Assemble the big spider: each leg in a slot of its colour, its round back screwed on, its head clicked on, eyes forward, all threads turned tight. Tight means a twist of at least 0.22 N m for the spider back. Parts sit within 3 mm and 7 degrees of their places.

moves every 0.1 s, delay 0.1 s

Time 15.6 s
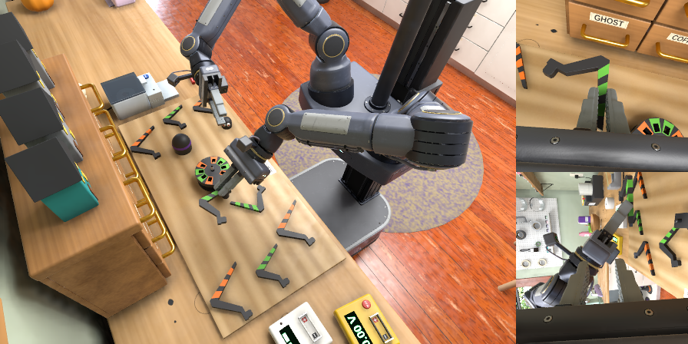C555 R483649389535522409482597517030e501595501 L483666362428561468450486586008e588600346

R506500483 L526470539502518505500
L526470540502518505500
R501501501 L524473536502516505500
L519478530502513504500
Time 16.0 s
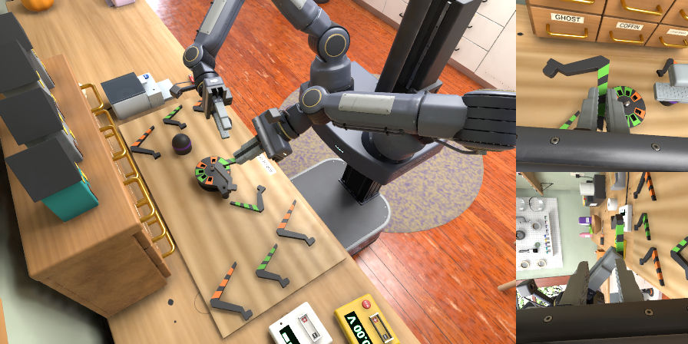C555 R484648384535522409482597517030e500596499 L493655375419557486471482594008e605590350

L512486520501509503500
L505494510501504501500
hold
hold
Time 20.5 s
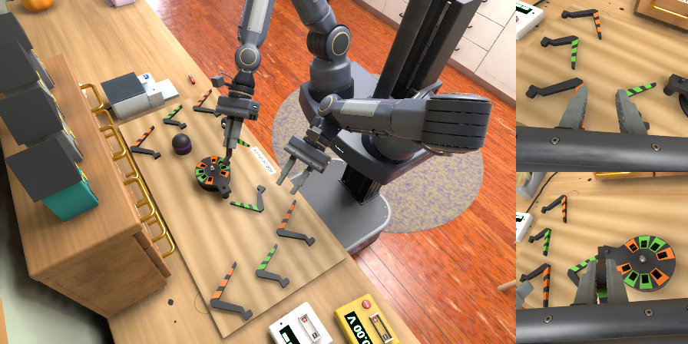C555 R483671392468564430417518554009e518581493 L523683360455558432416498554033e581601349

R495517519510504527500e507498464 L509516495498490498500
R495519520511504527500e501503459 L505508499
R496520516508503521500e493509461
R498522510504502512500
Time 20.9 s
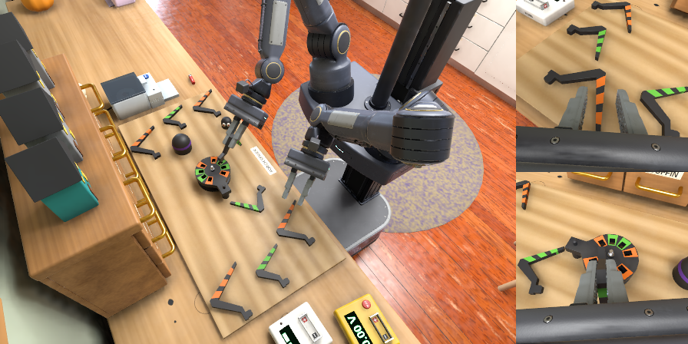C555 R482678398443557441420480557009e519580482 L526687358462557427412500547033e576605349

R499519505
R500510503500501501500
R500503502 L500500502
R500500501500500500500
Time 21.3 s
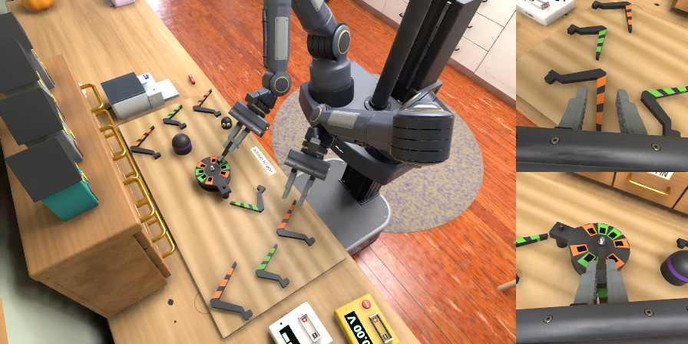C555 R481683399440555442422476558009e516583477 L526687358462557427412500547033e576605349

hold
hold
hold
R500503503
R500505503500501500500
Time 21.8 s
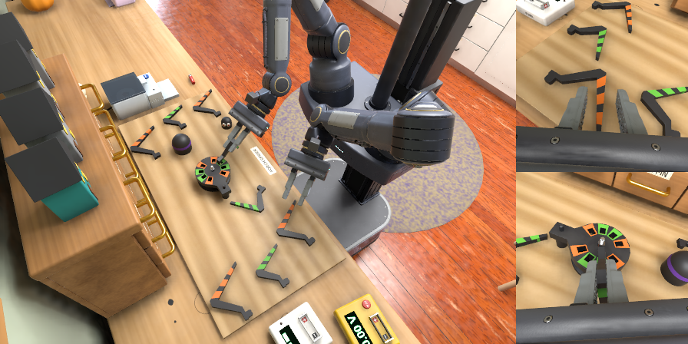C555 R481682399440555442422476558009e516583477 L526687358462557427412500547033e576605349

R500506503
R500505502
R501504502
hold
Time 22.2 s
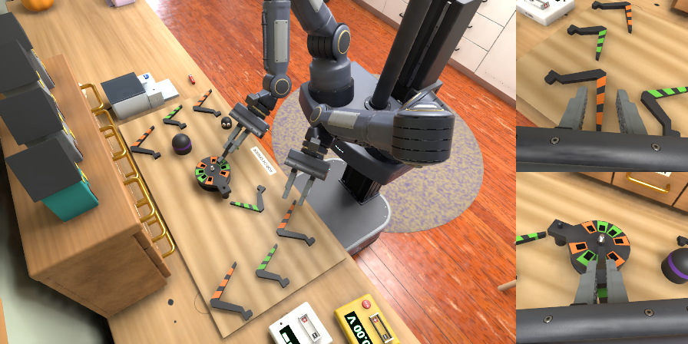C555 R481684399439555442423476558009e515584476 L526687358462557427412500547033e576605349

hold
R501503501
R501503502500500498500
R500504502498500496500
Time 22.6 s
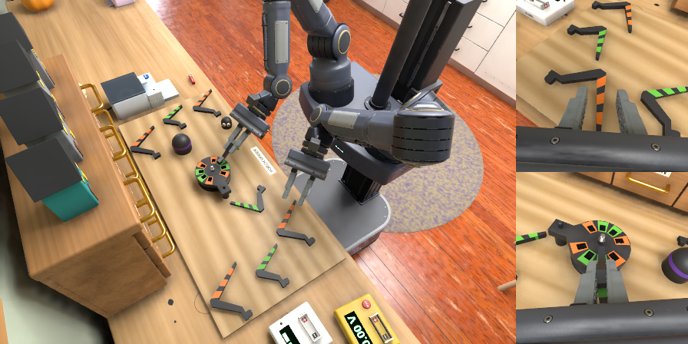C555 R481685399440556442422477559009e515585476 L526687358462557428412500547033e576605349

R498503502495500494500
R498503504493500491500
R497504504493500490500
R497504504493500491500
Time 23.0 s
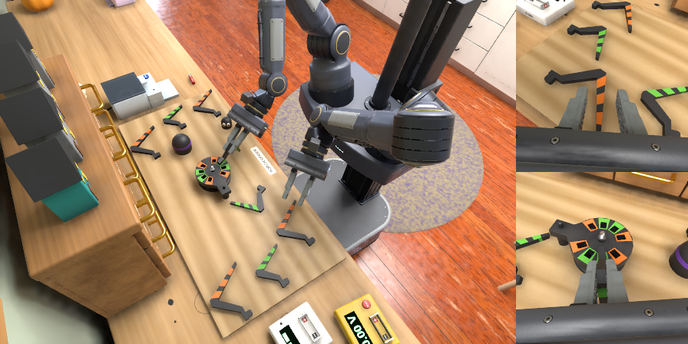C555 R480686400447557437420493560009e511586482 L526687358462557428412500547033e576605349

R497505504495500493500
R498505503496500495500
R499505503
R500505502
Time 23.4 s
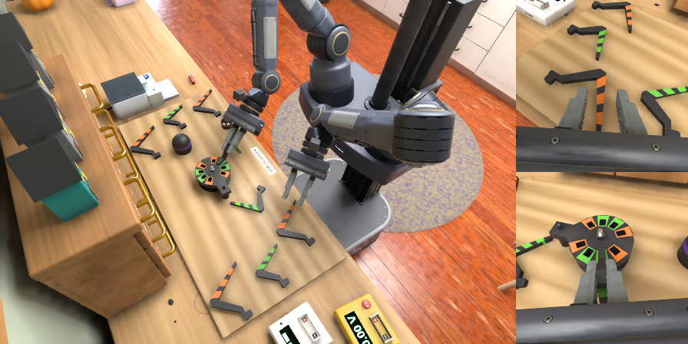C555 R480687400451557434420500560009e507589486 L526687358462557427412500547033e576605349

hold
hold
R500505502500500500521
hold
hold
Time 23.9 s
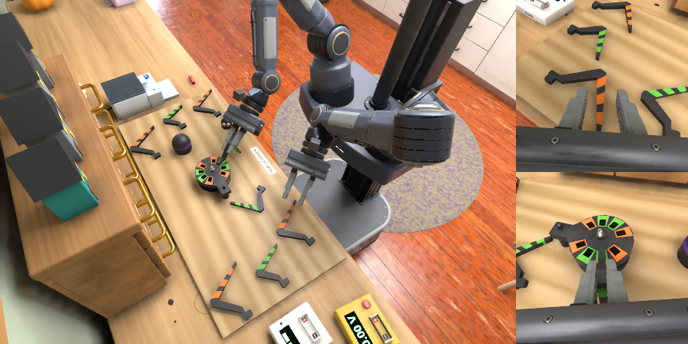C555 R480687400451557434420500560010e507589486 L526687358462557427412500547033e576605349

hold
hold
hold
R501499503 L500502502
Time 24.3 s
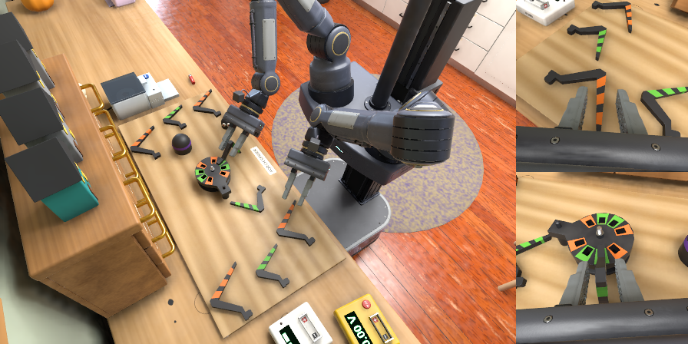C555 R480688400451557434420500560030e507589485 L526687358462557427412500547033e576605349

R504492507 L498510498
R507485511 L496518494500499500500
R508480513 L495524492
R508481513 L495525493
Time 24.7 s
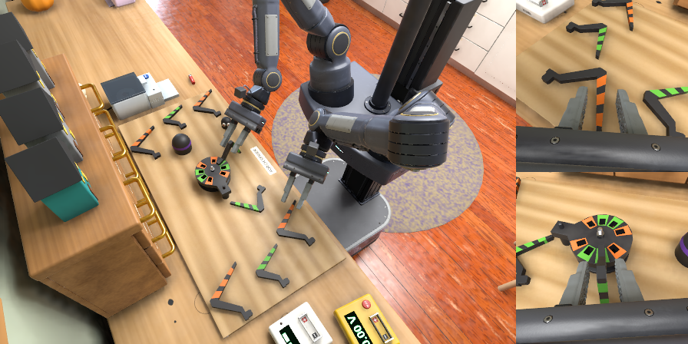C555 R482683403450557434420500560030e512585490 L524692356462557427411500546033e573610347

R505489509 L497520495
L498514497
L499508499
hold
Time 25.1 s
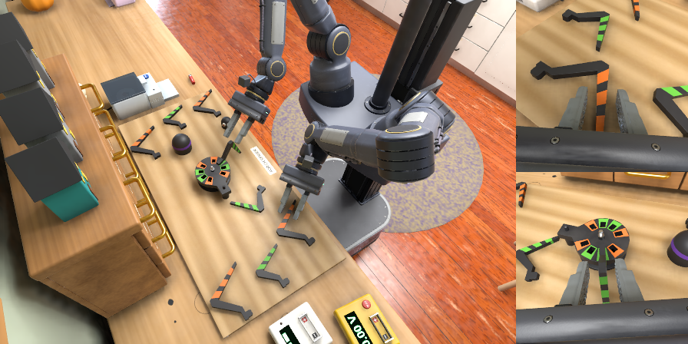C555 R483679405451557434420500560030e515582493 L523700353462557427411500546033e570614345

R500500502500500500500
hold
hold
L500500502500499500466
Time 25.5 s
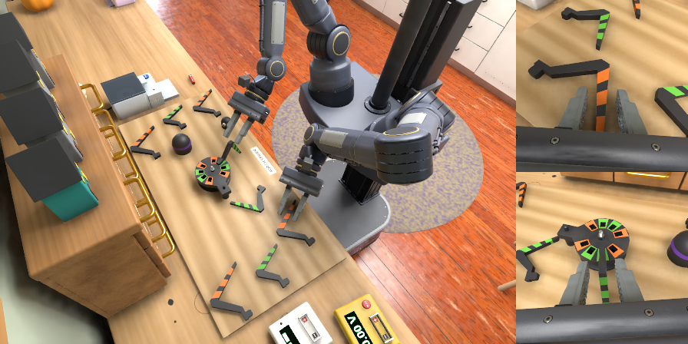C555 R483679405451557434420500560030e516582493 L523700353462557427411500546033e570614345

hold
L500501503500500500500
hold
hold
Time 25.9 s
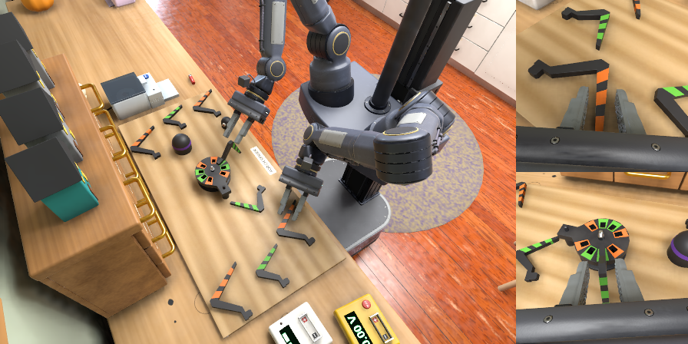C555 R483679405451557434420500560030e516582493 L523700353462557427411500546011e570615345

hold
hold
hold
R500500501500499499500 L500498501
R501494495498496494500 L500488502
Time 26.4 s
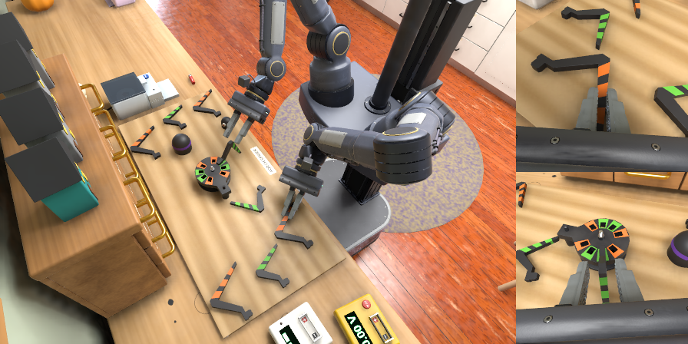C555 R483679405451557434420500560030e516582493 L523700353462557427411500546009e570614345

R502486487495492489500 L500476503500501501500
R503479481493489483500 L494466508498504505500e521480500
R503474476491486479500 L489462512496507508500e520480501
R503471475491485477500 L484465516495510511500e515486502
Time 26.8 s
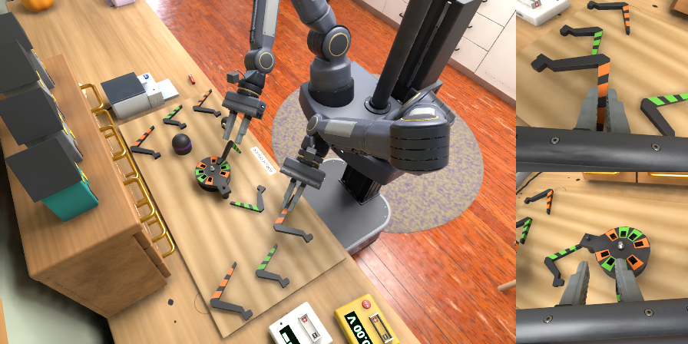C555 R485671396475559423414523546030e512585503 L521687355455553428414496551009e576606348

R503469475490484477500 L481469518495512513500e512491501
R505467474489483476500e462536499 L481471519495513514500e509494499
R505466474489483476500e463535488 L482472519495513514500
R506464473489483476500e465536478 L482472519495513514500
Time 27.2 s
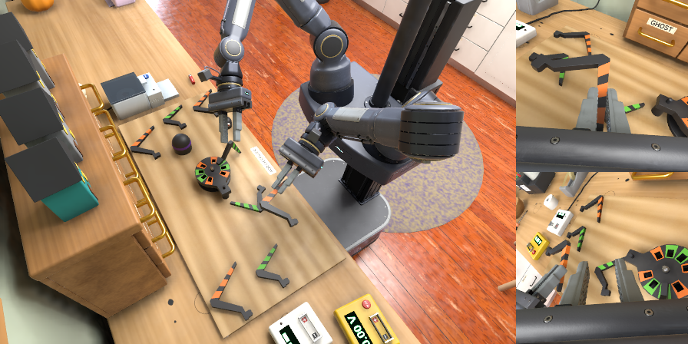C555 R486657384513549414420557521030e499599508 L513674362434538435426484566009e579601350

R504468476491485478500e467537472 L482473520494513513500
R504472480492487481500e473533469 L482471521494513514500
R504479486494490486500 L483471520495512514500
R503488494496494492500 L484471520495513514500
